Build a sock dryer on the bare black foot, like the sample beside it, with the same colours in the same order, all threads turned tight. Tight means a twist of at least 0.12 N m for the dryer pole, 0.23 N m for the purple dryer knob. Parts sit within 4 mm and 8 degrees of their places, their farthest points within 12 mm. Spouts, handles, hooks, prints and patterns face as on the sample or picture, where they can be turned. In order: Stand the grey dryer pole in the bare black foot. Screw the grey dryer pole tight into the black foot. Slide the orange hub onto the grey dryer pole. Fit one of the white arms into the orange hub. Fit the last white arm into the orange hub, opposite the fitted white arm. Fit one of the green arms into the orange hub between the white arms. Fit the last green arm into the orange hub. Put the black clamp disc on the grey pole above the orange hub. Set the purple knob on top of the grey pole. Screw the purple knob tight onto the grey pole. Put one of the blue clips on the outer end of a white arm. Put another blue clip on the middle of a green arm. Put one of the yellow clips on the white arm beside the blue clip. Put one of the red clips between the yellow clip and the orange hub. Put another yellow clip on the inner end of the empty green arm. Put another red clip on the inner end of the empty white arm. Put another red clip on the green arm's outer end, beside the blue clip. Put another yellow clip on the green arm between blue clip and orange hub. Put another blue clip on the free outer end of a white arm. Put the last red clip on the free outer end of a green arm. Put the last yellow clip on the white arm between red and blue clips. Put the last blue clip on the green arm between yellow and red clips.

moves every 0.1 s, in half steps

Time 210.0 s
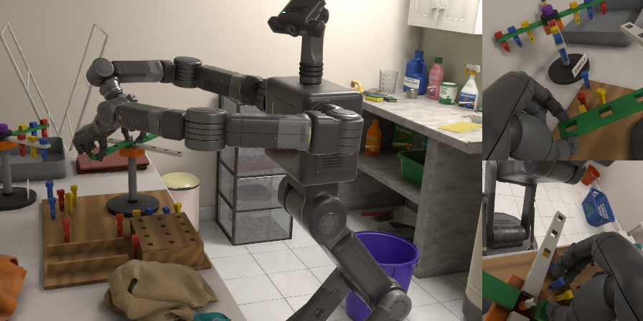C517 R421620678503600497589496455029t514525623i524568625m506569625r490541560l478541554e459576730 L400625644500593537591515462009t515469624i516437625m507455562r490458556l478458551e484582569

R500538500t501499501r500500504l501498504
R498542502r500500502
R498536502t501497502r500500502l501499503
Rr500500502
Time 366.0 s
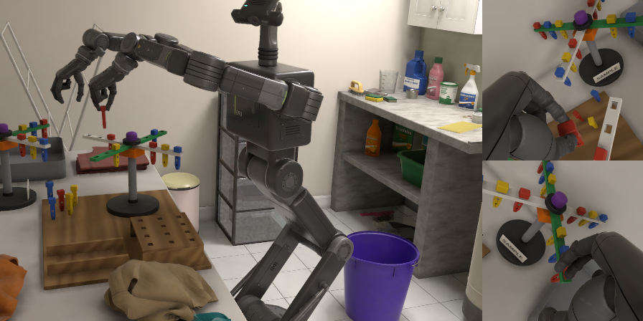C517 R356604738500600500415500448044t515518624i524576626m506576625r490540566l478539560e430565808 L396599690497599517596498528004t515466624i516441626m507455563r489457556l478458551e479559633

L603502596505552497500e507500485
L606502591506554499500e507500485
L611504588508556500500e511490486
L610506581510556500500e509496486
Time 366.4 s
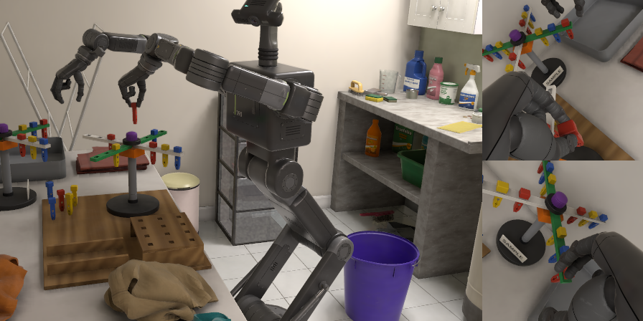C517 R356604738500600500415500448044t515518624i524576626m506576625r490540566l478539560e430565807 L419600712505598520599497487004t515466624i516441626m507455563r489457556l478458551e481558630

L607510575512554500500
L585520554510542500500
L551534531506524499500
L522536513504510499500
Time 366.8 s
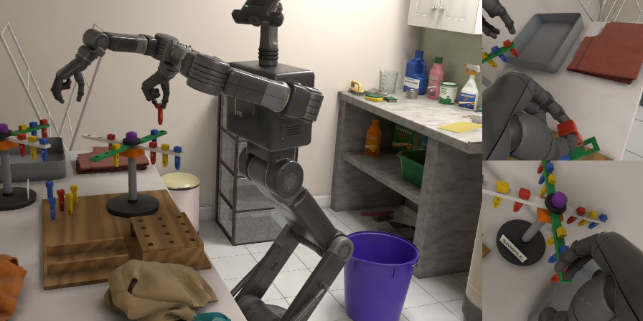C517 R356604738500600500415500448044t515518624i524576626m506576625r490540566l478539560e430565807 L436603723511597522592499460004t515466624i516441626m507455563r489457556l478458551e481561627

hold
L502504498502502500500
L502498498
hold
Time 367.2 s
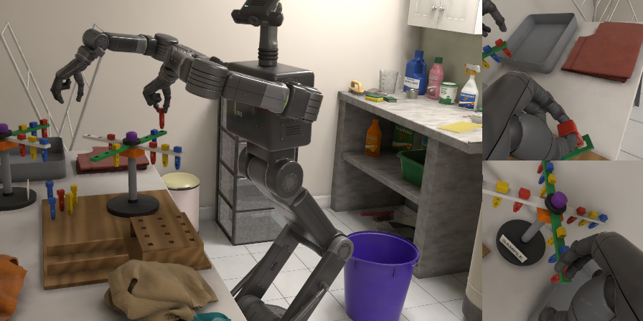C517 R356604738500600500415500448044t515518624i524576626m506576625r490540566l478539560e430565807 L437607724512596524590500457004t515466624i516441626m507455563r489457556l478458551e481564627

hold
hold
hold
L502500498
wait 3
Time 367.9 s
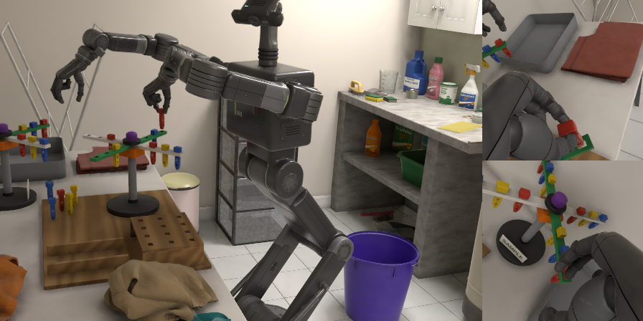C517 R356604738500600500415500448044t515518624i524576626m506576625r490540566l478539560e430565807 L437608724512596524590499457004t515466624i516441626m507455563r489457556l478458551e481564627

L502500498500492502500
L502502498502488502500
L504506499500490502500
L504510499
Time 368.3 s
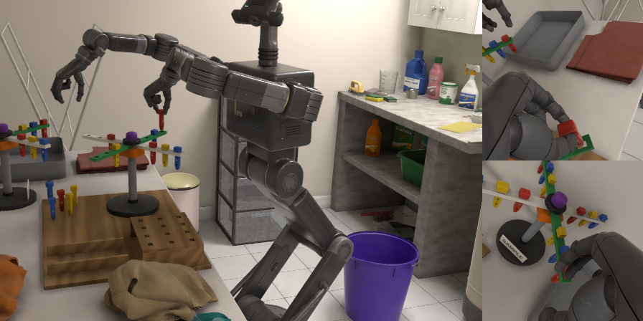C517 R356604738500600500415500448044t515518624i524576626m506576625r490540566l478539560e430565807 L437609724509597524593500463004t515466624i516441626m507455563r489457556l478458551e481563627

L504516499
L504522499
L502530498e495510503
L502538498
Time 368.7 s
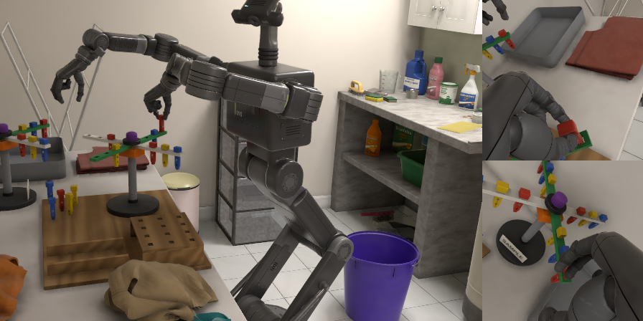C517 R356604738500600500415500448044t515518624i524576626m506576625r490540566l478539560e430565807 L437613724509597524593500463004t515466624i516441626m507455563r489457556l478458551e480565627

L504550499
L504556499
L506540499
L507516497
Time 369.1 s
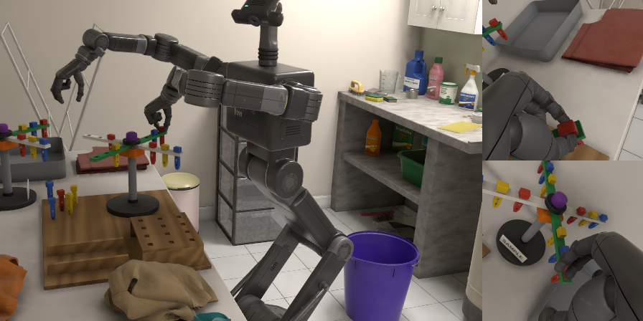C517 R356604738500600500415500448044t515518624i524576626m506576625r490540566l478539560e430565807 L437624724509597524593500463004t515466624i516441626m507455563r489457556l478458551e479570626

hold
hold
hold
hold
L504496499
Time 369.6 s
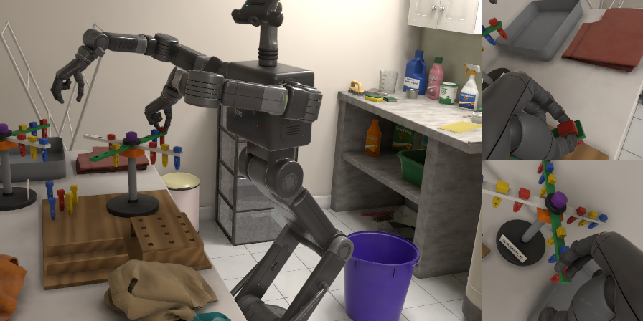C517 R356604738500600500415500448044t515518624i524576626m506576625r490540566l478539560e430565807 L437624723509597524593500463004t515466624i516441626m507455563r489457556l478458551e479570626

Lt503483494
hold
hold
Rt500499500i500501500m500499500
Rt500493501i499508501m499491497
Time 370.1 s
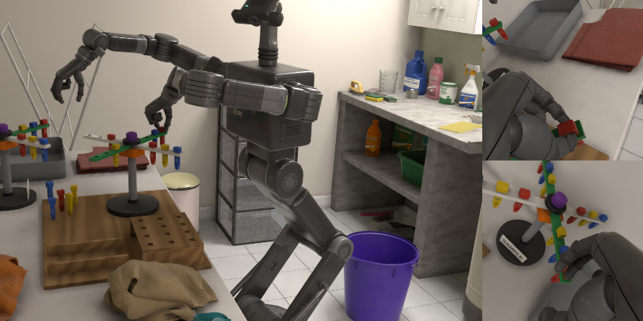C517 R356604738500600500415500448044t515518624i524577626m506576625r490540566l478539560e430565807 L437623723509597524593500463004t515466624i516441626m507455563r489457556l478458551e479570626

Rt500482502i496519501m499475479 L504498499
Rt500475500i494524499m500470459
Rt500479497i494519497m501480461
Ri495509497m501493477
